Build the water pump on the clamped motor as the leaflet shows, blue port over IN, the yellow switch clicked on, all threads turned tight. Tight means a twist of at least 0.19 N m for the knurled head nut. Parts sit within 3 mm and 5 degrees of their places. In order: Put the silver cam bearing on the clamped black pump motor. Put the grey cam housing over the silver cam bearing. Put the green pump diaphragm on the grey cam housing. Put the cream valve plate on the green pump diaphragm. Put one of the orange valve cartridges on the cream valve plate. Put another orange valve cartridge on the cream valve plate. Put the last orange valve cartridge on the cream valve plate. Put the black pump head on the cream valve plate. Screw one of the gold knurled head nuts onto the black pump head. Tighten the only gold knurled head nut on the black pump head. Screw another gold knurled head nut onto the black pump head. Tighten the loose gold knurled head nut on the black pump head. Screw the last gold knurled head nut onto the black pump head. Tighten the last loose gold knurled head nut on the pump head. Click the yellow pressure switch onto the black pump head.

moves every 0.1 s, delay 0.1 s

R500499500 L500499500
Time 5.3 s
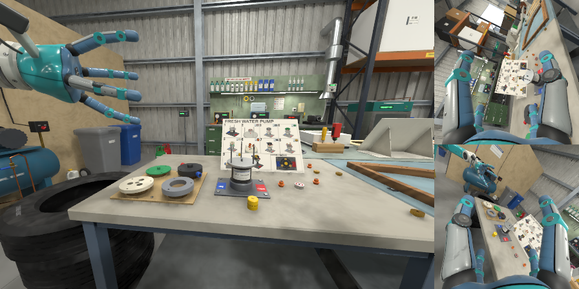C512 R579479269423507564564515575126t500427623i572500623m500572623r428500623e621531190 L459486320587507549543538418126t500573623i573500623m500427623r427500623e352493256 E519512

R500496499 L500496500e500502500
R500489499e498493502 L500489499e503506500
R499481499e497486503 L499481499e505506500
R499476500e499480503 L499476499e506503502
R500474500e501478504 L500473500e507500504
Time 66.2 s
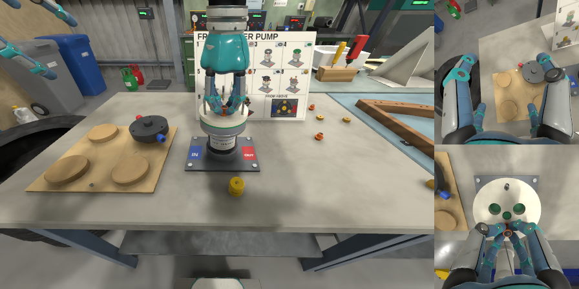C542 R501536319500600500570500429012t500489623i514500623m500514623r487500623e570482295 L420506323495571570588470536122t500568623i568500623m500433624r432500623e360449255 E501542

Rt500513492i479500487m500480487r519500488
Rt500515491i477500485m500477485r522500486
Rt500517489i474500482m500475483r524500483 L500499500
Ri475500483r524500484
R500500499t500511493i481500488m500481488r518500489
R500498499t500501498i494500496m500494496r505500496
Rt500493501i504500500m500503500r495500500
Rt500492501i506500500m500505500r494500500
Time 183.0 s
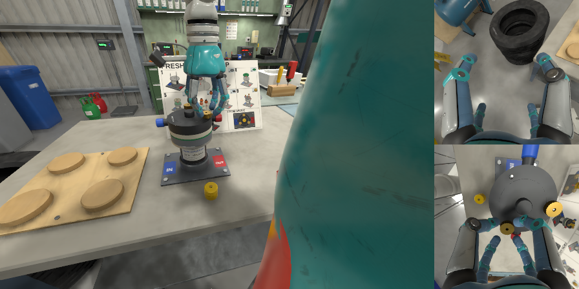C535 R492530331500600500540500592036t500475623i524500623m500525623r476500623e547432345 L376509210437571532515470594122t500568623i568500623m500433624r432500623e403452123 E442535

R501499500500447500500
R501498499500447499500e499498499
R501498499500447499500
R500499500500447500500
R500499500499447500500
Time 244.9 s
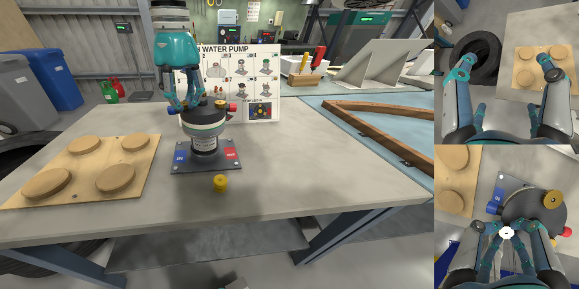C539 R479531325500600500590500456020t500483622i517500622m500516622r483500622e552480322 L389507284468571563567470568122t500568623i568500623m500433624r432500623e361450198 E477539

R501498499500555500500t500507497
R501498499501555500500t500508497r511500495e499509498
R501498499501555500500t500509496i489500495m500488494r513500494
R501498499500555500500
R501498499500555500500
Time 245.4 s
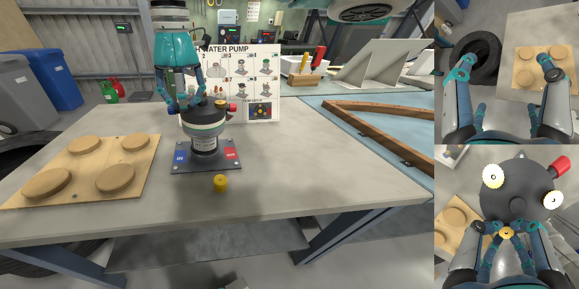C539 R479531325500600500497500400019t500483623i516500622m500516622r484500622e552484321 L389507284468571563567470568122t500568623i568500623m500433624r432500623e361450198 E477539

R501498499500555500500
R501498499500555500500i489499495
R501498499500556500500i489499495r513499493
R501498499500554500500t500508496i491499496m500489495r512499494
R501498498500540500500t500503498i496500498m500495498r505500498
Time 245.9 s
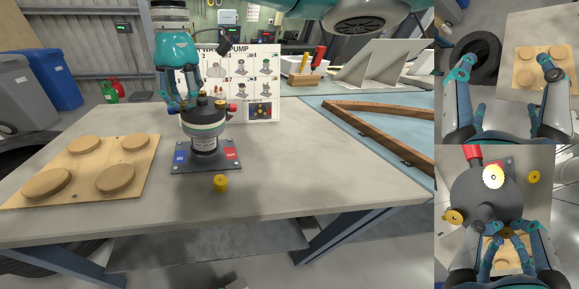C539 R479531325500600500417500444019t500484623i516500622m500516622r484500622e551487320 L389507284468571563567470568122t500568623i568500623m500433624r432500623e361450198 E477539

R501498498500523500500t500499500i501500500m500501500r499500500
R501498498500510500500t500498500i502500500m500502500r498500500
Rt500497500i503500500m500503500r497500500
Rt500496500i504500500m500503500r497500500
Rt500495500i505500500m500505500r495500500
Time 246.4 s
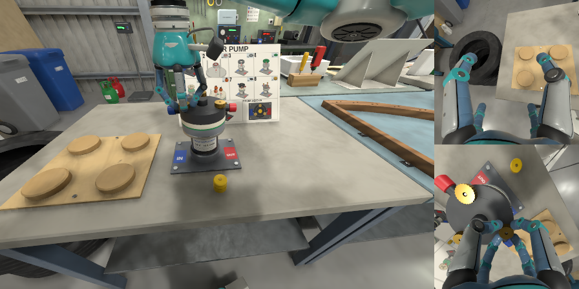C539 R479531325500600500402500482025t500481622i519500622m500519623r480500623e551489319 L389507284468571563567470568122t500568623i568500623m500433624r432500623e361450198 E477539

Ri504500500
R500497500500498500500t500497500i503500501
R500493500500491500500i502500501m500502500
R500491499500481500500t500499501i502500501
R501494499500466500500
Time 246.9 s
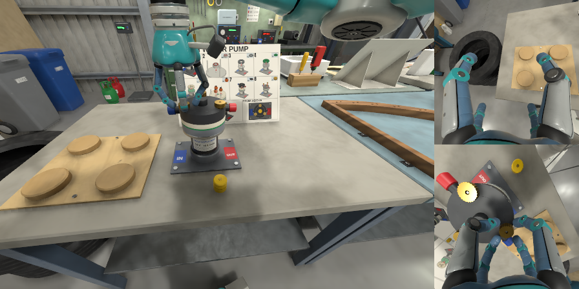C539 R479529325500600500404500472035t500476623i524500623m500524623r476500623e551487320 L389507284468571563567470568122t500568623i568500623m500433624r432500623e361450198 E477539

R501497499500453500500
R500498499500448500500
R500498499500447500500
R500498500500447500500
R501499499500447500500e501497501
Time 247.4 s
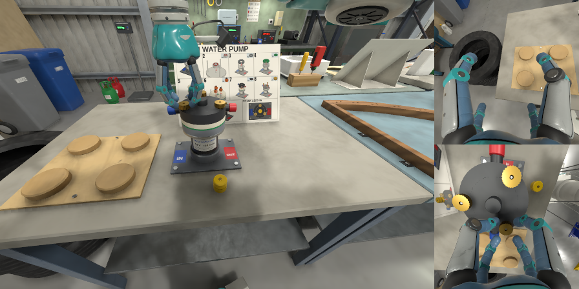C539 R479529325500600500453500412036t500475623i525500623m500524623r476500623e551484321 L389507284468571563567470568122t500568623i568500623m500433624r432500623e361450198 E477539

R501499499500447500500
R500498499500447500500
R500498500500447500500
R500499500500447500500
R500499499500446500500
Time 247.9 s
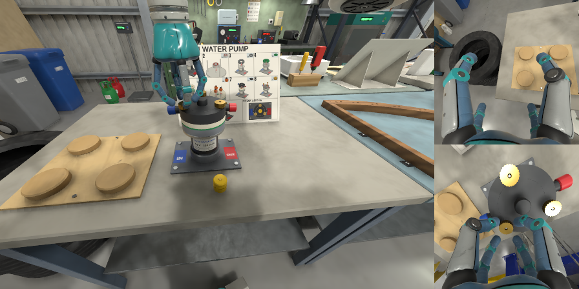C539 R479528325500600500550500413036t500475623i525500623m500524623r476500623e552480322 L389507284468571563567470568122t500568623i568500623m500433624r432500623e361450198 E477539

R501498499500447500500
R501498499500447500500
R500499499499447500500
R500498499499447500500
R500498500500447500500
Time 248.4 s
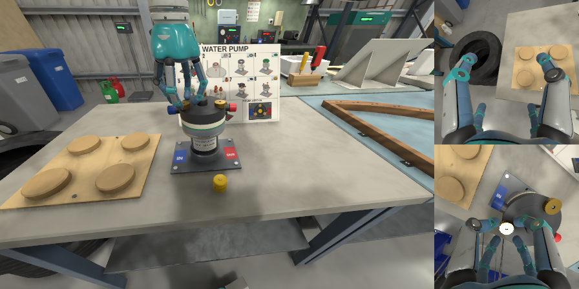C539 R479529325500600500600500506036t500475623i525500623m500524623r476500623e552477322 L389507284468571563567470568122t500568623i568500623m500433624r432500623e361450198 E477539

R501499500500447500500
R501499499500447500500
R500498499500446500500
R500498499500447500500
R500499499500447500500e501500500
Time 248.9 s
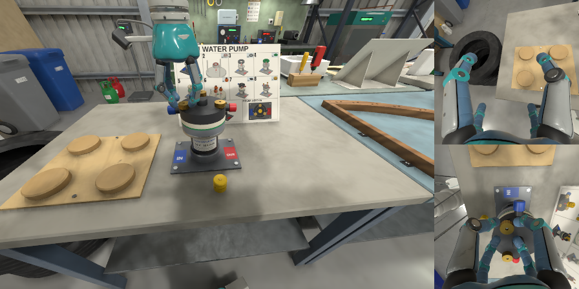C539 R479528325500600500547500588036t500475623i525500623m500524623r476500623e552474323 L389507284468571563567470568122t500568623i568500623m500433624r432500623e361450198 E477539

R500499499500447500500
R500499499500447500500
R500498500500447500500
R501498499500447500500
R501499499500447500500
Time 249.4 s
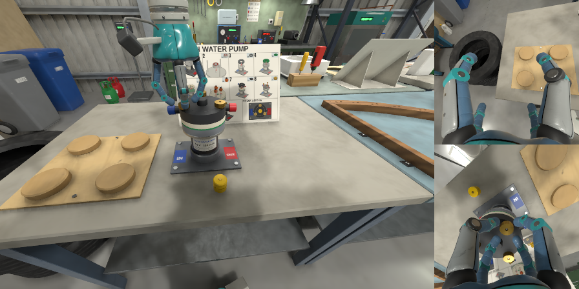C539 R479528325500600500451500587036t500475623i525500623m500524623r476500623e552473323 L389507284468571563567470568122t500568623i568500623m500433624r432500623e361450198 E477539

R500499499500446499500
R500499500500450499500t500506499i495500500m500496500r505500500
R500503499500463500500m500490500r510500500
R501507499500477500500t500505500i495500500r505500500
R501505499500489500500t500504500i495500500m500495500r505500500
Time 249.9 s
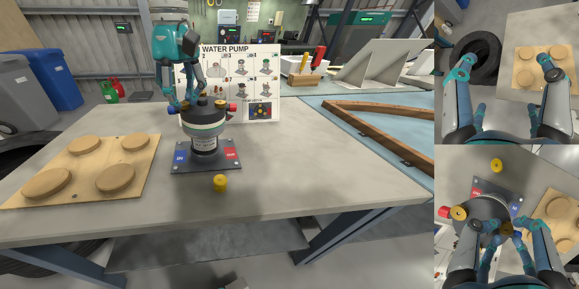C539 R479530325500600500402500521026t500481623i521500623m500519623r481500623e552473323 L389507284468571563567470568122t500568623i568500623m500433624r432500623e361450198 E477539

Rt500504501i495500500m500501500r500500499
Rt500501500i498500499m500497499r503500499
R501499499500500500500t500506497i491500495m500488495r511500495
Rt500511493i484500491m500480490r519500491
R500499499500505500500t500513492i481500489m500478487r522500488
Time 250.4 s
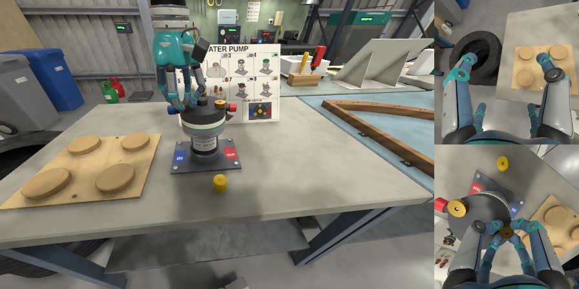C539 R479531325500600500401500515020t500483623i517500622m500517623r483500623e552473323 L389507284468571563567470568122t500568623i568500623m500433624r432500623e361450198 E477539

R500498499500524500500t500510494i485500492m500481490r517500491
R501498499500542500500t500508496i489500494m500485492r514500493
R501498499500550500500i489500495m500485493
R501498499500552500500e500508499
R501498499500552500500
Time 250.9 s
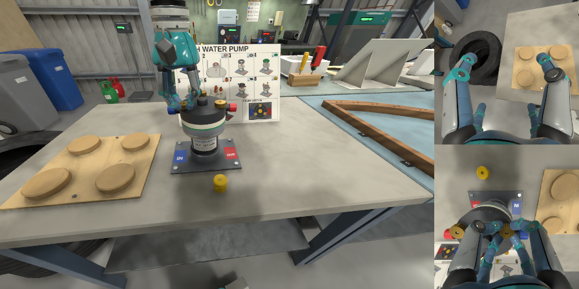C539 R479531325500600500436500577019t500484622i516500622m500516623r484500623e552475322 L389507284468571563567470568122t500568623i568500623m500433624r432500623e361450198 E477539

R501498499500552500500
R501498499501552500500
R501498499501551500500
R501498499500551501500t500510495i486500493m500483491r516500492
R501498499500552501500t500511494i484500491m500481489r518500490
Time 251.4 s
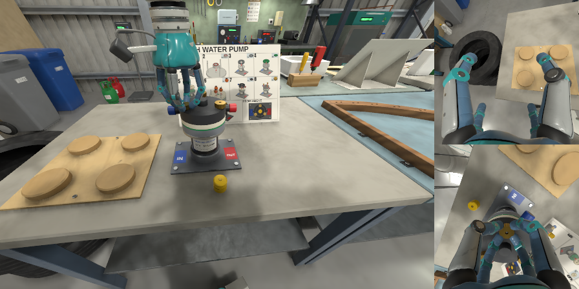C539 R479531325500600500529500596019t500484622i517500622m500516623r484500622e552477322 L389508284468571563567470568122t500568623i568500623m500433624r432500623e361450198 E477539

R501498499500552500500t500512493i482500490m500479488r519500489
R501498499500552500500
R501498499500552500500
R501498499500551500500t500508497i489501495m500485493r513501494
R501498499501551500500t500509495i487501493m500483491r515501492
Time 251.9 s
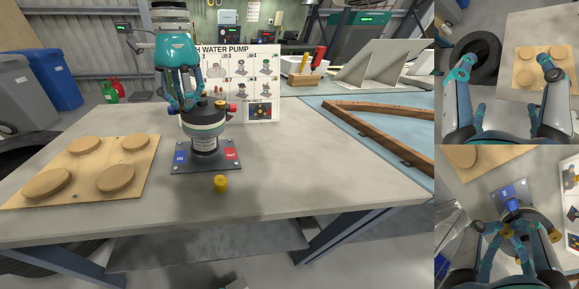C539 R479531325500600499596500530019t500484622i516500622m500516623r484500622e552479322 L389507284468571563567470568122t500568623i568500623m500433624r432500623e361450198 E477539

R501498499501552500500t500511494i484501492m500481490r517501491
R501498499500552500500t500513493i483501491m500480488r519501489
R501498499500552500500
R501498499500552500500
R501498499501552500500m500480489e499509498
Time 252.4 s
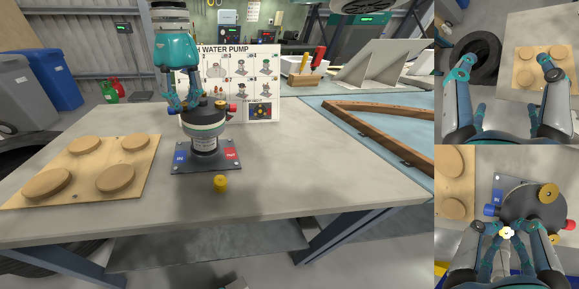C539 R479531325500600500583500445019t500484622i516500622m500516622r484500622e552481321 L389507284468571563567470568122t500568623i568500623m500433624r432500623e361450198 E477539

R501498499501551500500
R501498499500551500500t500511495i486500493m500483491r516500492
R501498499500552500500t500512494i484500492m500481489r518500490
R501498499500550500500t500513493i483500491m500480488r520500489
R501498499500539500500
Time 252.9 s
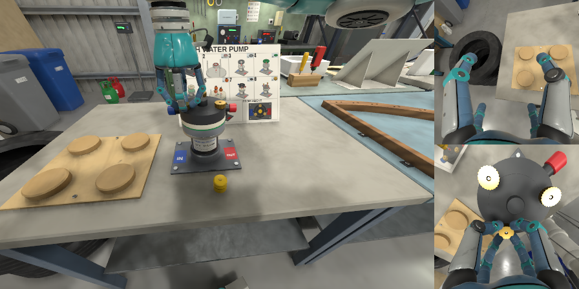C539 R479531325500600500493500400019t500483622i516500622m500516622r484500622e552486320 L389507284468571563567470568122t500568623i568500623m500433624r432500623e361450198 E477539

R501498499500528500500
R501498499501520500500
R501498499501515500500
R501498499500509500500
hold
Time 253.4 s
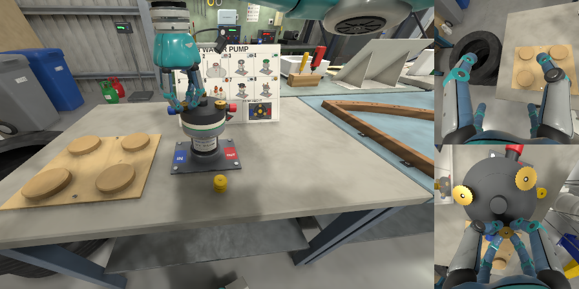C539 R479531325500600500460500408020t500483622i516500622m500516622r483500623e552487320 L389507284468571563567470568122t500568623i568500623m500433624r432500623e361450198 E477539

hold
R501498499500509500500
R501498499500518500500
R501498499500522500500
R501499500500520499500i485500492m500481489r521500488
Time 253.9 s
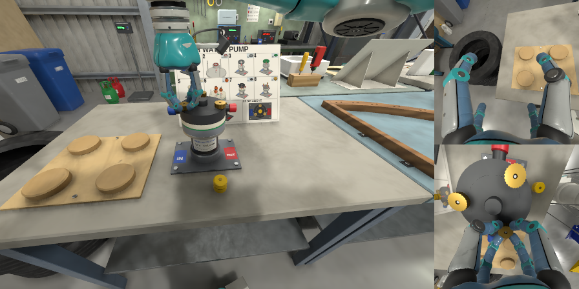C539 R479531325500600500441500419019t500483622i516500622m500515622r483500623e551488320 L389507284468571563567470568122t500568623i568500623m500433624r432500623e361450198 E477539

R501499500500513499500
R501498499
hold
hold
R501498499500509500500
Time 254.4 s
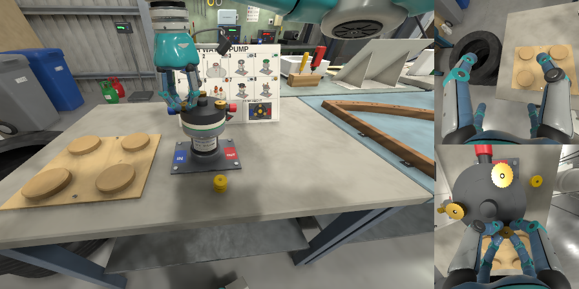C539 R479531325500600500433500426019t500484622i516500622m500515622r484500622e551488319 L389507284468571563567470568122t500568623i568500623m500433624r432500623e361450198 E477539

R501498499500517500500
R501498499500520500500
R501499499500520500500
R501499499501513500500
hold
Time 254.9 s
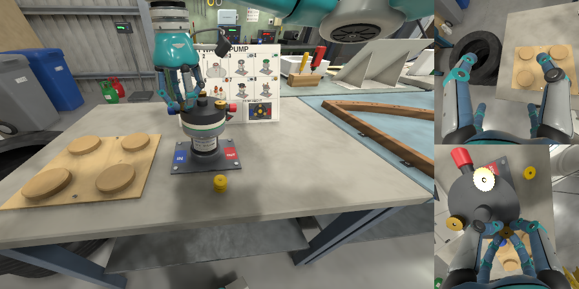C539 R479531325500600500414500449019t500484622i516500622m500515622r484500622e551490319 L389507284468571563567470568122t500568623i568500623m500433624r432500623e361450198 E477539

hold
Rt500510495i488500494m499485492r515500492
Rt500503499i496500499m500495498r505500498
Rt500499500i501500500m500501500r499500500
Rt500498500i502500500m500502500r498500500
R501499499t500497500i503500500m500503500r497500500
Rt500496500i504500500m500504500r497500500
